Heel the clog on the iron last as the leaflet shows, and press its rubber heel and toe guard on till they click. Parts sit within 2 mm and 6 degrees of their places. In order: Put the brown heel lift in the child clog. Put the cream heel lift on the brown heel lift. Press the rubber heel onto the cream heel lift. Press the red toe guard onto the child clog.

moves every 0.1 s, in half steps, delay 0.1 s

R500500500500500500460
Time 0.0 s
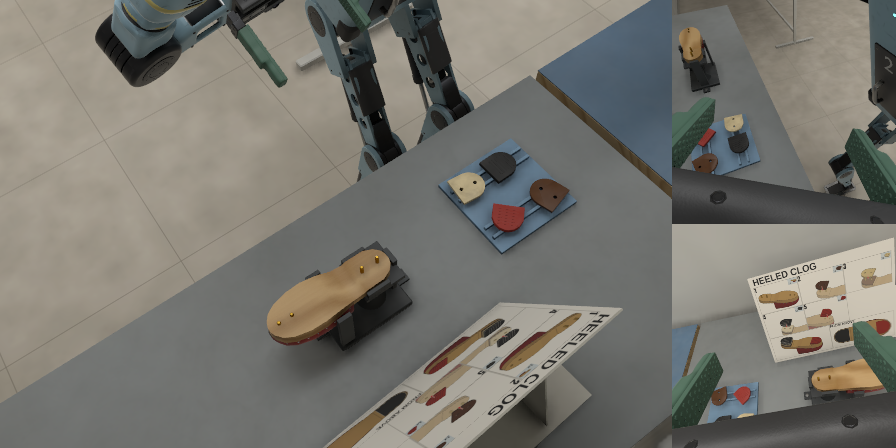C560 R490640385556547431421505439110e416678432 L590670460412543478489525596110e652702525

R504504500
R512514502502500502500
R528530505504498504500
R546546505504496504500
R560560507506496506500
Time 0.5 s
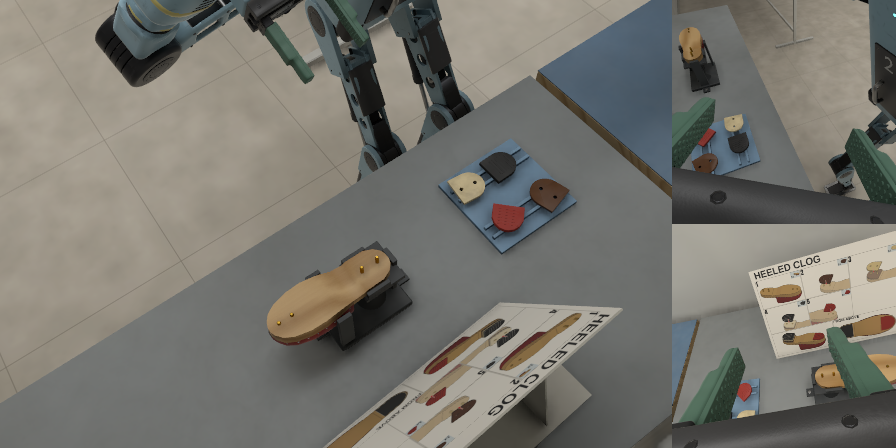C560 R495645386555549433421504438070e416678432 L590670460412543478489525596110e652702525

R568570509508496508500
R572576509508496508500
R574576509508494508500
R576576510508494508500
R576576510508496508500e518386510
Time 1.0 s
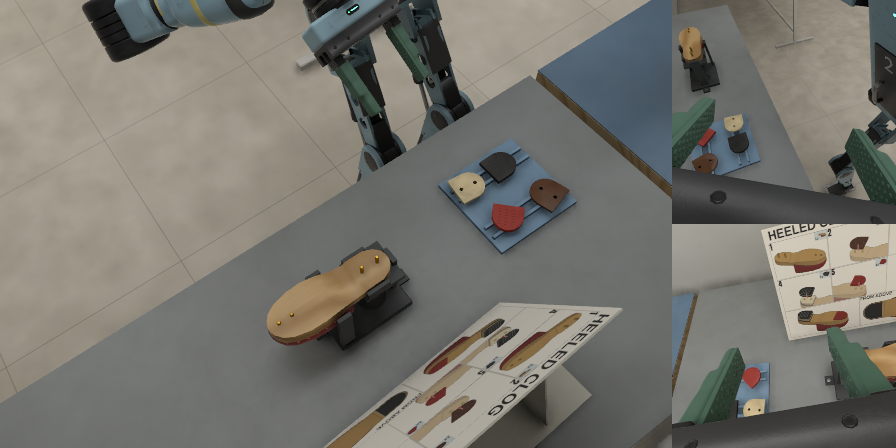C560 R514665388554558439424503435070e415668434 L590670460412543478489525596110e652702525

R576576512508496508500e540392495
R578578510508494506500e562400483
R576576510506494506500e577414474
R576578510508494508500e591434462
R578576512508494508500
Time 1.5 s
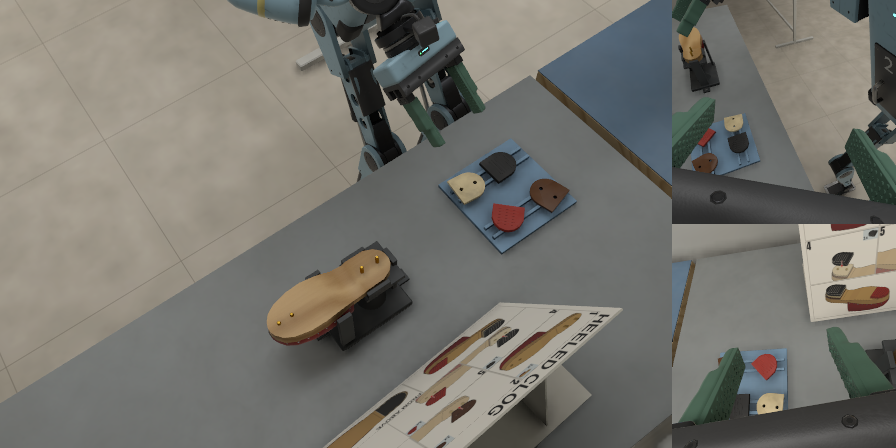C560 R534687391551567446426502432070e428639432 L590670460412543478489525596110e652702525

R578578510508494508500
R576576510508494508500
R576576510506494508500
R576578512506494508500e597536446
R576578510508496508500e585566442
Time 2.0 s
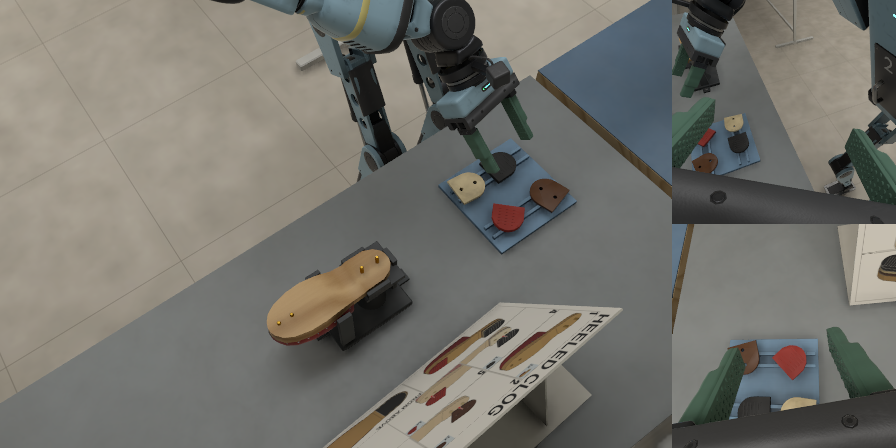C560 R555709395547575454430501429070e457630420 L590670460412543478489525596110e652702525

R574578507508496508500e579578448
R572576507506494508500e579584458
R566572507506496506500e567580467
R558568507506496506500e564560479
R544558505504498504500e552542491
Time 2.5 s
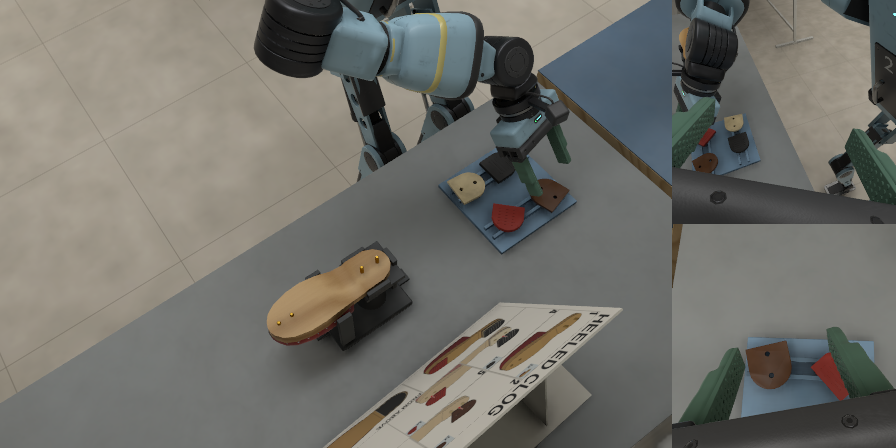C560 R574730397543582462433500426070e479650407 L590671460413543478489525596110e652702525

R528546503502498502500e534542493
R514534502e512542492
R504528502e504532494
R502510498500500500500e502512498
hold
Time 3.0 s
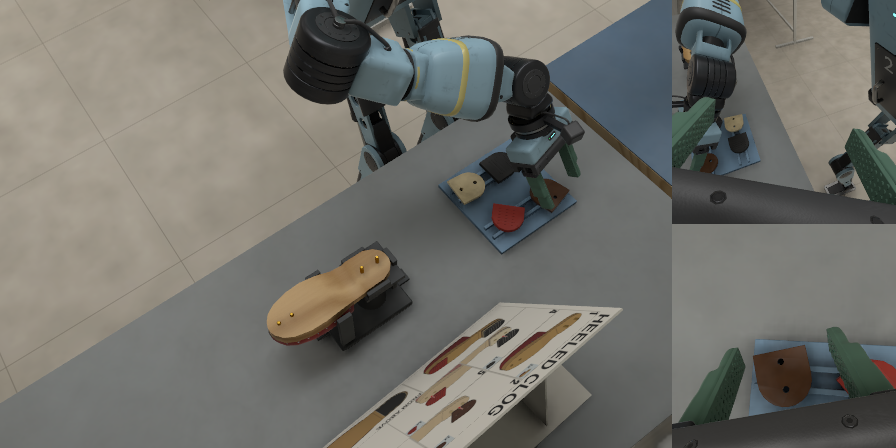C560 R579740398542583463434500425070e488661405 L590670460412543478489525596110e652702525

hold
hold
R500502500
R498508506
R498514512
R496520518
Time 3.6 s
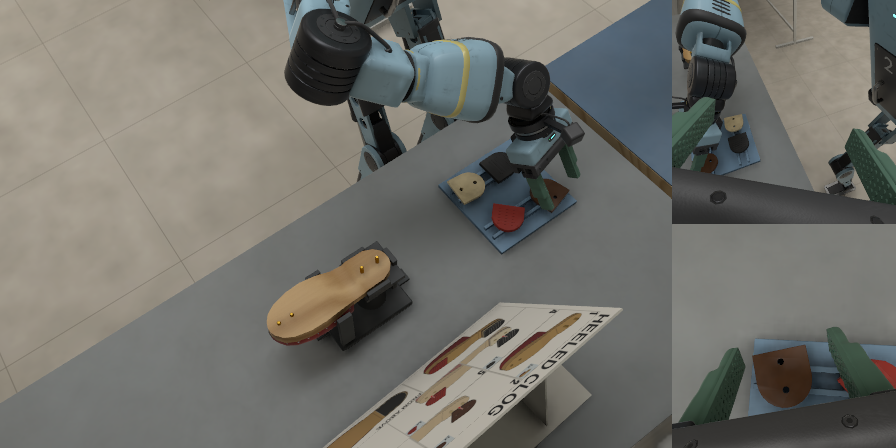C560 R579741398542583464434500425070e488662405 L590670460412543478489525596110e652702525

R496528520e500528496
R498530514
R498528504498500500500
R500520500
R500514500e498516498
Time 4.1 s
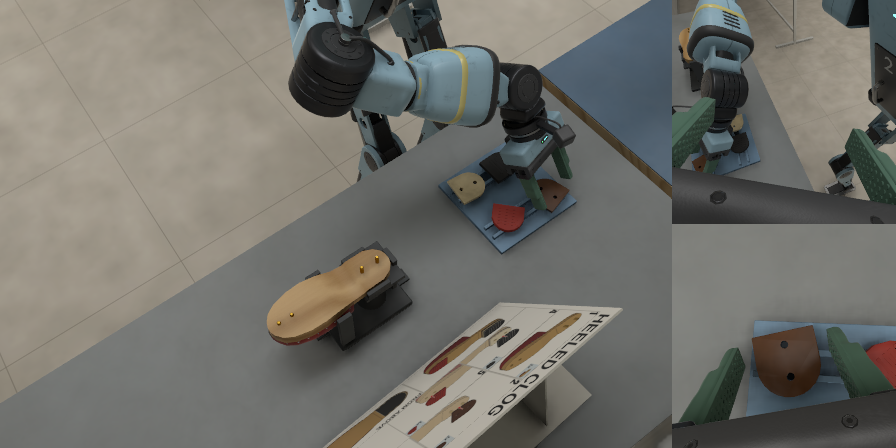C560 R578748402541583464434500425070e489667404 L590670460412543478489525596110e652702525

R500506500
hold
hold
R500500500500500500473
hold
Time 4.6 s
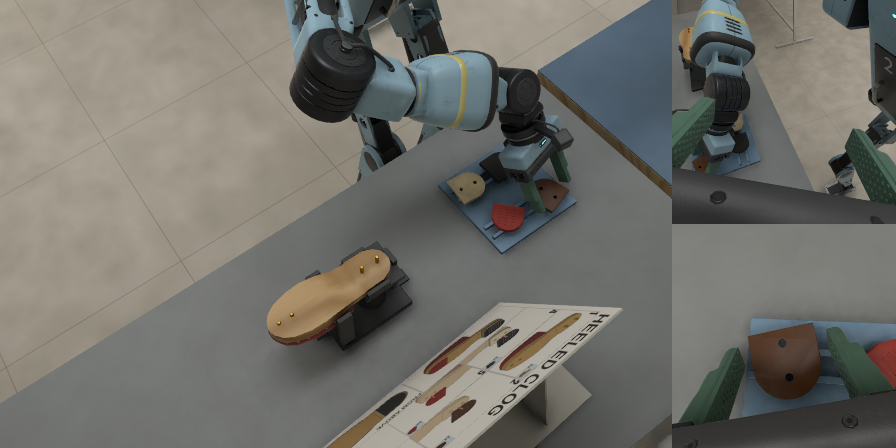C560 R578750402542583463434500425070e489670404 L590670460412543478489525596110e652702525

R500500500
hold
hold
hold
R500488500
R498472500
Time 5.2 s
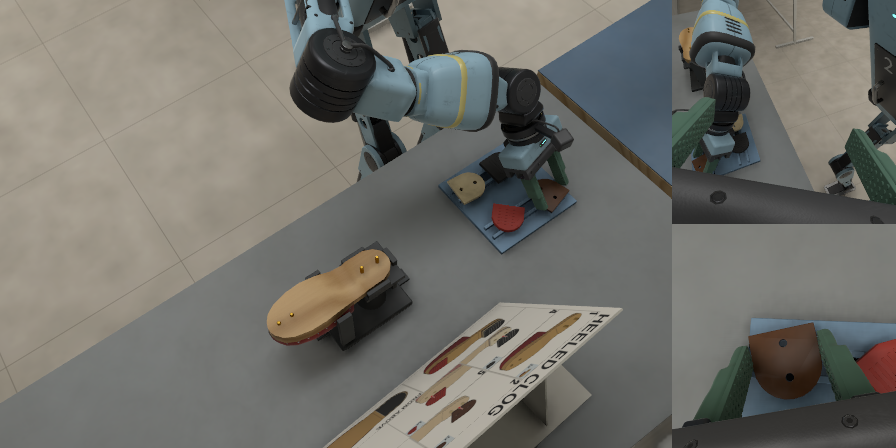C560 R578750402541583463434499425055e489670404 L590670460412543478489525596110e652702525

R492448496500506500500
R482432488502514500500
R466438479502524500500
R455452473500534500500
R451460469500538500500
